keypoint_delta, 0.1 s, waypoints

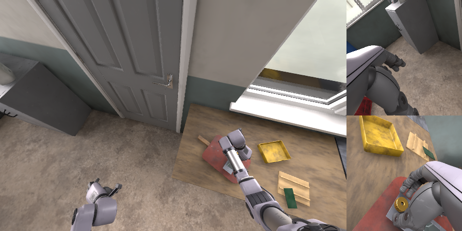R 441 893 178, 0 100 2, 84 1 -55, 41, tips 15 19 124, 23 75 125, 5 75 125, -11 40 66, -27 38 59. L -349 773 -18, -5 99 12, 92 9 -39, 96, tips 15 12 123, 26 -105 124, 5 -106 125, -16 -106 122, -40 -102 103. Base. Head -15 63. Camera 953, 0 89 45, 100 0 0

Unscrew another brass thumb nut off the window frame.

R499500502515500516488499476t500500500i500500500r500500500l500500500 L500500500500500500500500500 B500500500 E503500
